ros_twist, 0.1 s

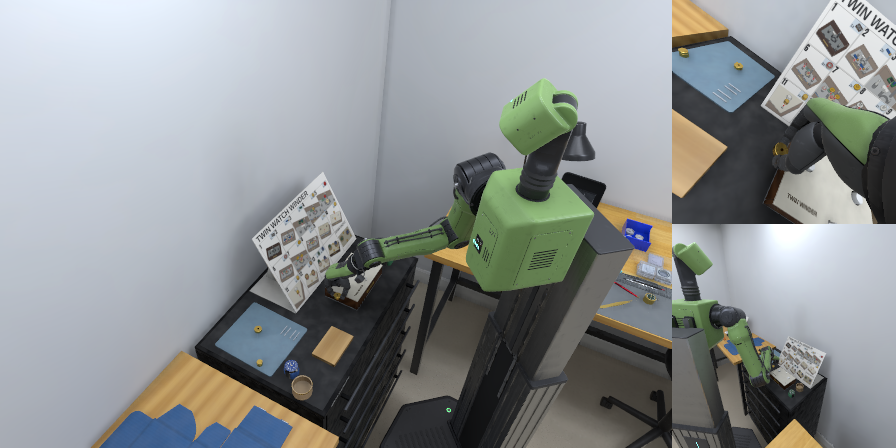R 386 -306 957, -1 9 -100, 80 -60 -6, 10, tips 15 29 125, 15 62 126, 7 45 62, -10 43 56. Base. Camera 637 688 2147, -18 -73 -66, -97 22 2

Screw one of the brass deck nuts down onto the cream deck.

twist: {linear: {x: -0.096, y: -0.195, z: 0.048}, angular: {x: -0.18, y: -0.03, z: -0.41}}
gripper: {position: 0.000}
thumb: {thumb_x: 0.000, thumb_y: 0.000, thumb_z: 0.000}
index: {index_x: 0.000, index_y: 0.000, index_z: 0.000}
middle: {middle_x: 0.000, middle_y: 0.000, middle_z: 0.000}
ring: {ring_x: 0.000, ring_y: 0.000, ring_z: 0.000}
cmd_vel: {linear: {x: 0.000, y: 0.000}, angular: {z: 0.00}}
